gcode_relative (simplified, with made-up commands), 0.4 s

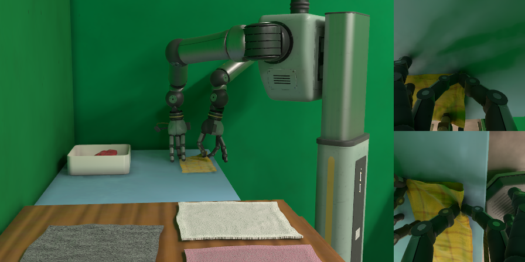R 464 -69 26, 16 14 -98, -76 -62 -21, 0, tips 0 -8 146, 23 79 144, 0 9 147, -23 79 145. L 569 -31 19, -8 -5 -100, 48 -88 0, 0, tips 0 6 145, 23 -78 145, 0 -5 147, -23 -79 144. Base. Camera -614 1600 425, 55 -82 -15, -83 -56 0

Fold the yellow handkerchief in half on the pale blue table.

T1 G91 G1 X1.1 Y0.9 Z-3.8 A0.0 B0.0 C0.0 S29.4
T1 M100 (thumb) 0.0 -26.5 4.8
T1 M100 (index) 0.0 16.9 -11.8
T1 M100 (middle) 0.0 29.7 8.1
T1 M100 (ring) 0.0 16.8 -12.0
